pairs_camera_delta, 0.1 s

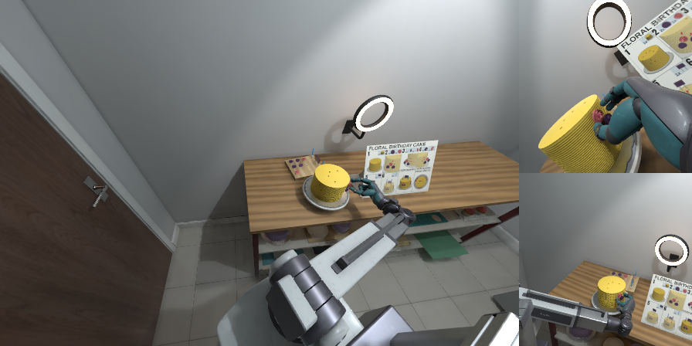R 466 58 860, -88 -19 44, 42 -75 51, 34, tips 14 23 122, 23 72 122, 6 72 123, -9 30 75, -18 31 66. Base. Camera 1655, 0 -71 -71

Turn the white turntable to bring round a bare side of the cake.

position x=+6 y=-15 z=-20 rotation rx=-4.5 ry=+4.6 rz=-3.8 grip=+2 thumb thumb_x=+0 thumb_y=-1 thumb_z=+0 index index_x=+0 index_y=+1 index_z=+0 middle middle_x=+0 middle_y=+1 middle_z=+0 ring ring_x=+0 ring_y=+1 ring_z=+3 little little_x=+0 little_y=+0 little_z=+3 | base forward=+0 left=+0 turn_left=+0.0
